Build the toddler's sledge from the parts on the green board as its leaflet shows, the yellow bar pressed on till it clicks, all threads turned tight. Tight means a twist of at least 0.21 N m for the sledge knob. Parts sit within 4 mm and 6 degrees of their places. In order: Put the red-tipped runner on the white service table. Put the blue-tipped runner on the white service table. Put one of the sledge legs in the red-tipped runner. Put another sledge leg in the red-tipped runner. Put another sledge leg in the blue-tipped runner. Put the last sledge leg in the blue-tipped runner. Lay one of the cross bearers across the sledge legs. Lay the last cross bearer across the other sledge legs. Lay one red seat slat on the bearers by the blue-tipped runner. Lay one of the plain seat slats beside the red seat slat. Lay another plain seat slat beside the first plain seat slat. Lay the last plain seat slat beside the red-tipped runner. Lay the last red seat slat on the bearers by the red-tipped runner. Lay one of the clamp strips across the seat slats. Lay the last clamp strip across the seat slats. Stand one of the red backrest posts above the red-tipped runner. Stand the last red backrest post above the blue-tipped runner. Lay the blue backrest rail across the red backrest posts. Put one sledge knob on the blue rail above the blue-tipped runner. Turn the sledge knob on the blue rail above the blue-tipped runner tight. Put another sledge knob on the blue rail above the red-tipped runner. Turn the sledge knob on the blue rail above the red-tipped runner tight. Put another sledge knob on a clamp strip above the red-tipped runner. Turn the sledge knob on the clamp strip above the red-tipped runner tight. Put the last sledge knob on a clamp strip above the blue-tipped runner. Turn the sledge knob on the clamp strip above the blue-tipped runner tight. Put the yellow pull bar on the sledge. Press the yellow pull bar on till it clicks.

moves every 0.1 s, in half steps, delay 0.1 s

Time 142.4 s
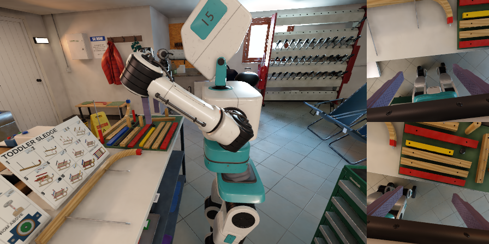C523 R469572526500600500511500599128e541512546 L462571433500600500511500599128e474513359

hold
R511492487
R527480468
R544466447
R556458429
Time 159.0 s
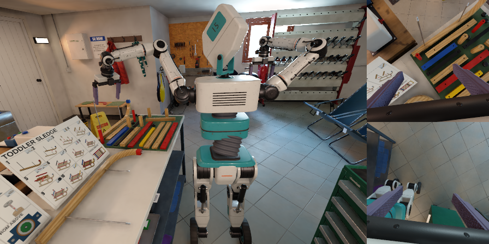C523 R634561555500600500600500497128e674507489 L379569509470592524562500579128e466498523

B568500500
B567500500
B565500500
B562500500
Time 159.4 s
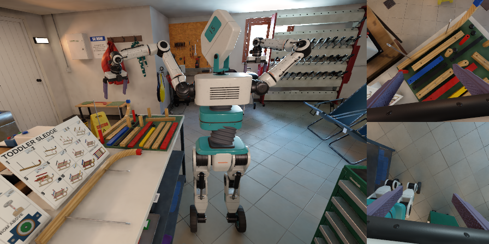C523 R635561586500600500600500497128e675507519 L380569540470592524562500579128e467498554

B558500500
B553500500
B547500500
B541500500
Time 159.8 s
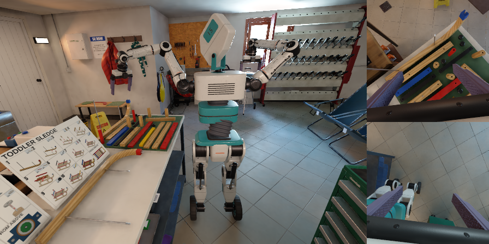C523 R636561611500600500600500497128e676507546 L380569565470592523562500579128e468498580

B534500500
B526500500
B518500500
B509500500
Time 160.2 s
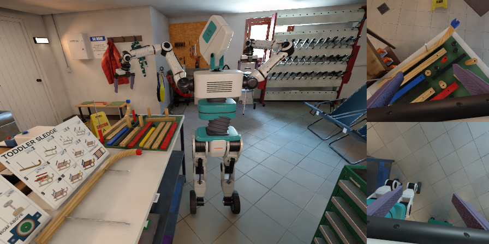C523 R636561625500600500600500497128e676507561 L381569580470592523562500579128e468498596

B502500502
B500500511
B500500523
L498502499 B500500536
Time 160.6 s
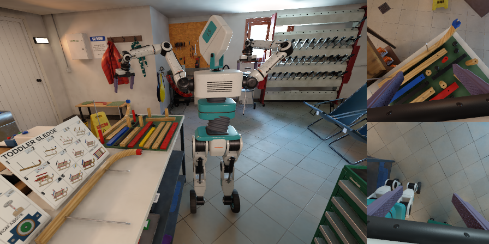C523 R635561628500600500600500499128e676507565 L380569576469592523560500580128e467498597

R497500503 B500500547
L498500496 B501500557
B501500564
B500500570
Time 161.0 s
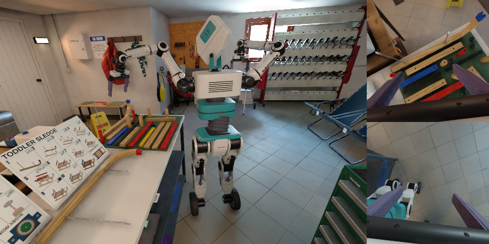C523 R621561639500600500599500515128e672506582 L378569548466592518547500588128e461498583

L500500500 B500500573
B500500573
B500500571
B500500568
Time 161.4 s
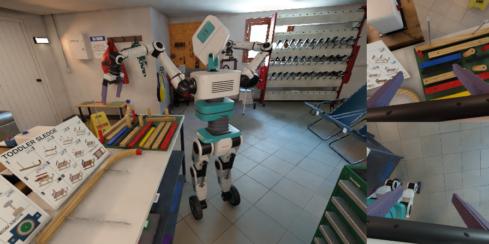C523 R599561650500600500593500537128e662506606 L383569507463592510526500597128e456498560

B500500562
B500500553
B500500543
L501500502 B500500531
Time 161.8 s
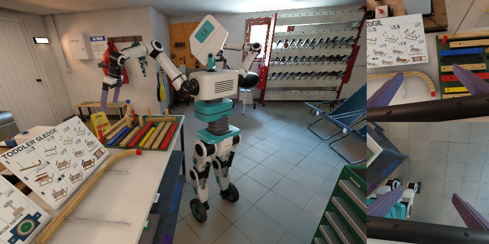C523 R580561656500600500585500553128e649506625 L393569476462592503508500600128e456498540

L499500502 B500500519
R502500499
L499500502
hold
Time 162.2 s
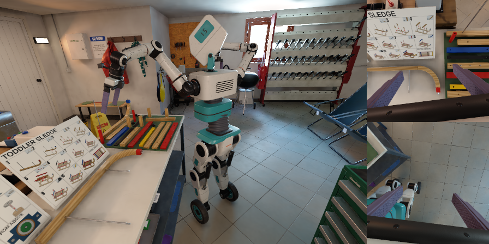C523 R575561657500600500582500557128e644506631 L397569468462592501503500600128e456498534

hold
R500500500
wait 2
L505522486501502504491
L509548471500502508475
